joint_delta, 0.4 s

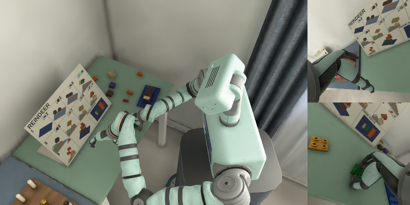R joints 7 34 -24 120 32 -110 113, 406 -280 -3, 3 7 -100, 74 -67 -3, 16, tips 14 18 90, 14 58 91, 5 36 59. L joints 75 14 -48 95 76 -132 118, 517 -56 230, 0 0 -100, -100 0 0, 81, tips 13 10 103, 18 -89 104, 3 -89 105. Torso joints 222. Base. Camera 335 513 1303, -3 -58 -81, -100 5 0

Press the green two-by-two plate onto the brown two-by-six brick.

R500499502501504496499485t501506499i501494499m500500496 L500500500499500501499500 B500500500
